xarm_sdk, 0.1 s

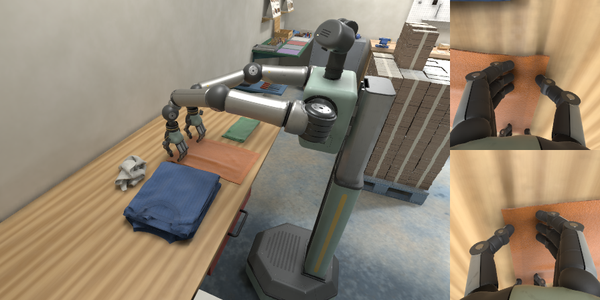R 683 -36 882, -5 -1 -100, -100 -1 5, 37, tips 0 -28 145, 23 26 147, 0 26 147, -23 26 147. L 687 161 881, -5 0 -100, 100 1 -5, 36, tips 0 27 145, 23 -27 147, 0 -27 147, -23 -27 147. Base. Camera 78 1070 1635, 30 -78 -55, -93 -38 3
right.set_servo_cartesian([682.7, -36.3, 881.9, 177.3, -0.4, -89.2])
right.set_gripper_position(248)
right.move_thumb(0.0, -28.0, 145.4)
right.move_index(23.0, 26.4, 147.0)
right.move_middle(0.0, 26.4, 146.7)
right.move_ring(-23.0, 26.5, 146.8)
left.set_servo_cartesian([686.6, 161.1, 880.8, -177.2, -0.2, 90.6])
left.set_gripper_position(243)
left.move_thumb(0.0, 27.2, 144.9)
left.move_index(23.0, -26.6, 146.8)
left.move_middle(0.0, -26.5, 146.6)
left.move_ring(-23.0, -26.5, 146.8)
base.move(0.0, 0.0, 0.0)

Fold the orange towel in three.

right.set_servo_cartesian([681.6, -36.5, 878.3, 177.4, -0.4, -89.2])
right.set_gripper_position(249)
right.move_thumb(0.0, -27.5, 145.3)
right.move_index(23.0, 25.8, 146.9)
right.move_middle(0.0, 25.8, 146.6)
right.move_ring(-23.0, 25.8, 146.8)
left.set_servo_cartesian([684.7, 160.9, 876.2, -177.2, -0.1, 90.6])
left.set_gripper_position(249)
left.move_thumb(0.0, 28.2, 144.9)
left.move_index(23.0, -26.7, 146.7)
left.move_middle(0.0, -26.7, 146.6)
left.move_ring(-23.0, -26.4, 146.8)
